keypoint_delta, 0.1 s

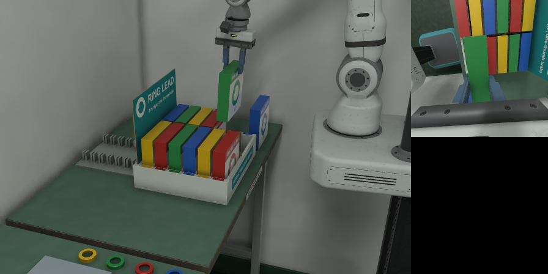R 86 459 1454, -4 100 2, -94 -4 33, 35. Base. Camera 772, 0 43 90, 100 -1 0

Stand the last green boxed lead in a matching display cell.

R500533500496500500504500497
